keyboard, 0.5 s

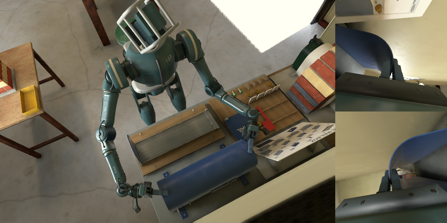R -101 1057 132, 100 0 -8, 0 100 0, 6. L 326 1057 329, -26 -1 -96, -1 -100 2, 8. Base. Camera 2023, -8 87 48, 100 9 0

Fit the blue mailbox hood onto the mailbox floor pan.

R> r20 w1 x6 L> a1 r20 x8
